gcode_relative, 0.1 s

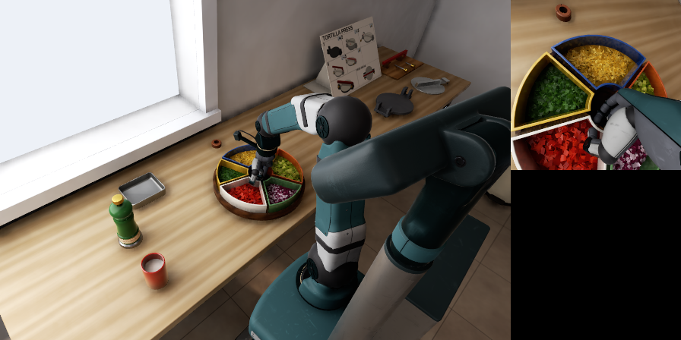R 421 -123 843, -18 57 -80, 24 -76 -60, 4, tips 18 32 107, 19 57 106, 6 45 63. Camera -64 457 1645, 46 -55 -69, -72 -69 7

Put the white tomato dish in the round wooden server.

G91 G1 X0.0 Y-0.1 Z0.0 A0.0 B0.0 C0.0 S12.5
M100 (index) 0.1 1.1 0.8
M100 (middle) 0.0 1.0 3.0
